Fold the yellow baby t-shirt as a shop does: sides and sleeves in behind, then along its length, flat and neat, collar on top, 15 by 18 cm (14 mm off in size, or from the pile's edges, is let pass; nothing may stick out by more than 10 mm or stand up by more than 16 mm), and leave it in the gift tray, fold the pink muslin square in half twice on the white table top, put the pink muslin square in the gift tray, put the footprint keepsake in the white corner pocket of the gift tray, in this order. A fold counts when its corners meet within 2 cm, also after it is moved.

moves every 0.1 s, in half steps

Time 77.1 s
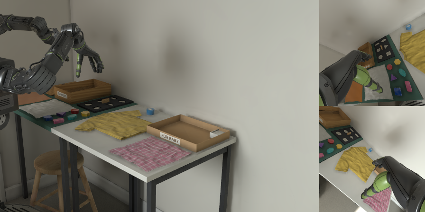C518 R422607691501600499555500584096t515488623i521606624m504606625r487607622l472604602e394592605 L370611768499600500445499416096t515512623i521394624m504394625r487393622l472396602e289566785

R498498501 L498498501
B500498499
B499493498
B498485496
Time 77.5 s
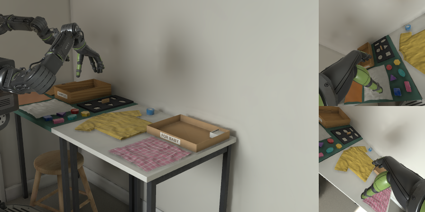C518 R423607690501600499555500584096t515488623i521606624m504606625r487607622l472604602e395592604 L371611767499600499445499416096t515512623i521394624m504394625r487393622l472396602e290566784

B496477494
B495470492
B494464490
B493458488
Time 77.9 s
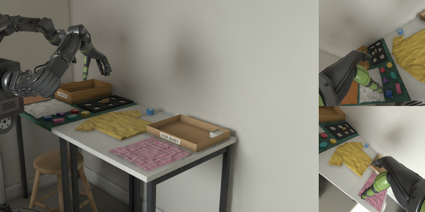C518 R434607676501600499557500582096t515488623i521606624m504606625r487607622l472604602e402592594 L384611755499600500443499418096t515512623i521394624m504394625r487393622l472396602e302566776

B493453487
B492449486
B491446485
B491443484
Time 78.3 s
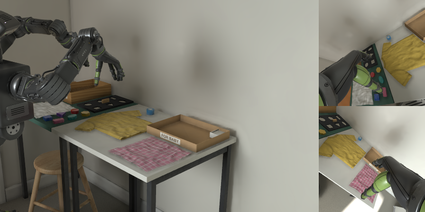C518 R450607655501600499561500579096t515488623i521606624m504606625r487607622l472604602e414592574 L404611735499600500439499421096t515512623i521394624m504394625r487393622l472396602e322566760

B491442484
B490441484
B490441484
B491443484
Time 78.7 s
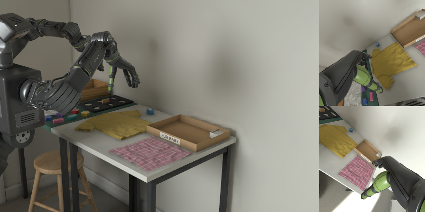C518 R467607629500600499565500576096t515488623i521606624m504606625r487607622l472604602e427592551 L425611712499600500435499424096t515512623i521394624m504394625r487393622l472396602e344566742

B491445484
B491448485
B492452487
B494457489
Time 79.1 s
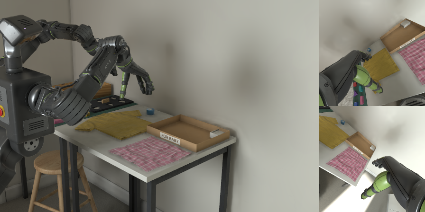C518 R480607609500600499568500574096t515488623i521606624m504606625r487607622l472604602e438592529 L441611693499600500433499426096t515512623i521394624m504394625r487393622l472396602e363566724

B494463490
B495469491
B496476493
B498483495
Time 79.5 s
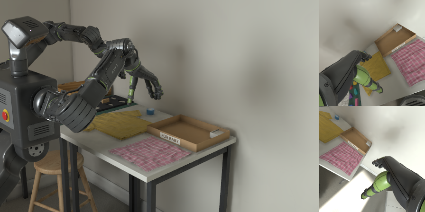C518 R489607593500600500570500572096t515488623i521606624m504606625r487607622l472604602e444592516 L452610679499600500430499428096t515512623i521394624m504394625r487393622l472396602e375566713

B499490497
hold
hold
hold
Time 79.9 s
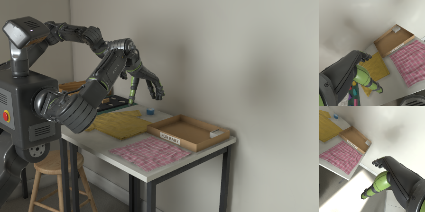C518 R489607593501600499570500572096t515488623i521606624m504606625r487607622l472604602e446592514 L453610678499600500430499428096t515512623i521394624m504394625r487393622l472396602e377566711

hold
hold
hold
hold
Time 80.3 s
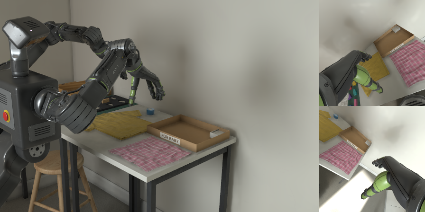C518 R490607592500600499570500571096t515488623i521606624m504606625r487607622l472604602e445592514 L454611678499600500430499428096t515512623i521394624m504394625r487393622l472396602e377566710

hold
hold
R498498501e515518502
Re532536506
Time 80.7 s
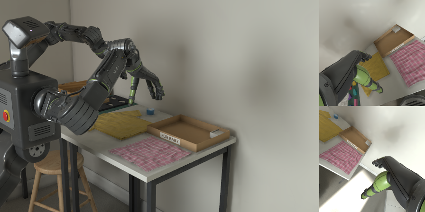C518 R489607592501600499570500572096t515488623i521606624m504606625r487607622l472604602e447594514 L453610678499600500430499428096t515512623i521394624m504394625r487393622l472396602e377566710

Re540542511
Re543542516
R498498501e538538516
Re533534515
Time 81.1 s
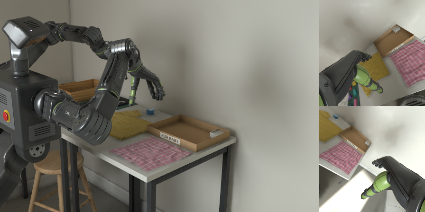C518 R490607592500600500570500572096t515488623i521606624m504606625r487607622l472604602e455603517 L454610678499600500430499428096t515512623i521394624m504394625r487393622l472396602e377566710

Re528528515
R498498501e525526513
Re522522512
Re518518510
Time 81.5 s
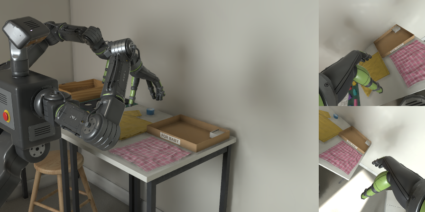C518 R490607592501600500570500572096t515488623i521606624m504606625r487607622l472604602e461608520 L454610678499600500430499428096t515512623i521394624m504394625r487393622l472396602e377566710

Re515512509
Re514512508
Re511512507
Re510512508 Le503502498
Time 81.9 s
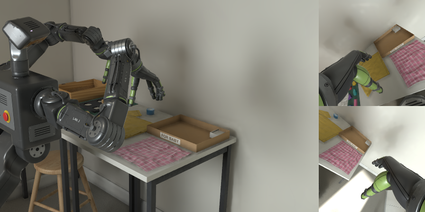C518 R490607592500600499570500571096t515488623i521606624m504606625r487607622l472604602e464611522 L454611678499600500430499428096t515512623i521394624m504394625r487393622l472396602e377566710

R495498510t500510501i500490501m500489500r500489500l500492504 L493500504t500490501i500510501m500511500r500511500l500508504
R488498526t500512501i500488501m500488500r500488500l500491505 L483504515t500489501i500512501m500512500r500512500l500509505
R481502545t500514501i500487500m500488500r500489500 L473508524t500486501i500513500m500512500r500512500
R476502557t500512500i500489500m500488500r500488500l501493503 L467508530t500488500i500511500m500512500r500512500l501507503
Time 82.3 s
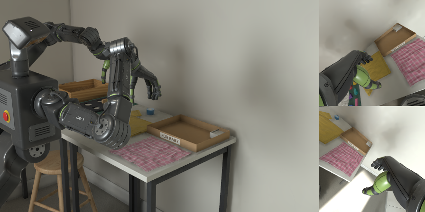C518 R487607599501600499570500572075t515502625i521591625m504593625r488594622l472596607e468610526 L450612681499600500430499428076t515499625i521409625m504407625r488407622l472404607e374567713

R476504564500498500500t500512500i500488500m500488500r500488500l501491503 L463512535500502500500t500488500i500512500m500512500r500512500l501509503
R474506568t500512500i500488500m500488500r500488500l501490502 L461514536t500488500i500512500m500512500r500512500l500510502
R473510573t500511500i500489500m500488500r500488500l500487501 L457516536500502500500t500489500i500511500m500512500r500512500l500513501e456508532
R470514577t500503500i500499500m500499500r500494500l500492500e537474552 L455520537t500498500i500501500m500501500r500506500l500508500e452510532
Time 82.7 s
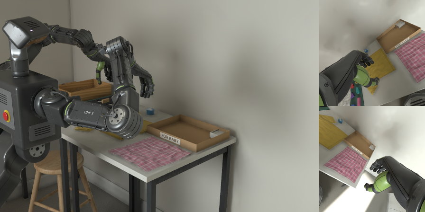C518 R482609614501600499569500572046t515516625i521577625m504578625r488578622l473581610e477606536 L441615689499600500429500429046t515484625i521423625m504423625r488422622l473419610e365569721

R468518581501498502500t501514498i500493499m500497499r500495500l500494500 L454522540500502500500t501487498i500507499m500503499r500505500l500506500e450516533
R467520584t500503500i500497500m500497500 L451526542t500497500i500503500m500503500r500502500
R466524585t500503500i500497500m500498500 L451528542500502500500t500501500i500501500m500502500
R467530587500498500500t501514497i500491499m500493499 L453532541t500490498i500506499m500505499
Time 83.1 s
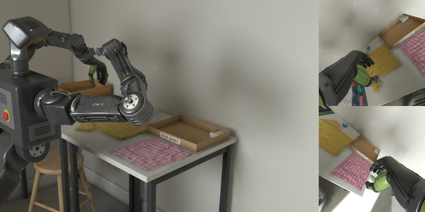C518 R475615633500600499568500573038t515522624i521574625m504576625r488575622l473577610e485601550 L431622698500600500428500430041t515481624i521426625m504424625r488425622l472423610e354574728

R468534586t500498500i500501500m500498500 L452536539500502500500t500501500i500499500m500501500
R467536584e523482580 L453538538t500501500i500499500
R466538582503498501500i500505501 L455540537500502500500
R468542581m500501500 L456542535500502500500
